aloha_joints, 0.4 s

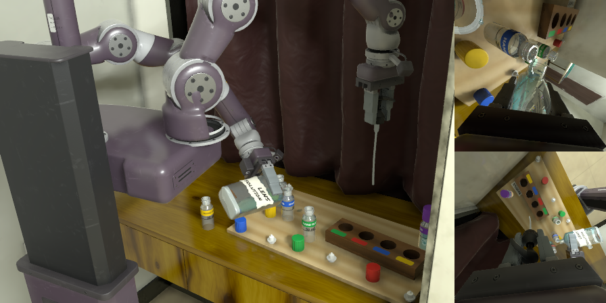R joints 44 29 8 98 0 46 -99, 359 -483 340, -1 1 -100, -81 58 1, 30. L joints -39 78 23 50 -111 -62 -45, 301 -240 109, -56 -61 -57, -22 -55 81, 56. Torso joints 823. Base. Camera -734 -704 770, 79 44 -42, 46 -88 -6
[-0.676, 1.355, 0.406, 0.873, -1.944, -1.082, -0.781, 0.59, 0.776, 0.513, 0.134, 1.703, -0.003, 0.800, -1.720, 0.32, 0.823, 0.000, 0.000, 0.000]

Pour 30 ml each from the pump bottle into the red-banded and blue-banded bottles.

[-0.677, 1.355, 0.403, 0.873, -1.946, -1.084, -0.772, 0.49, 0.776, 0.513, 0.134, 1.703, -0.003, 0.799, -1.720, 0.25, 0.824, 0.000, 0.000, 0.000]
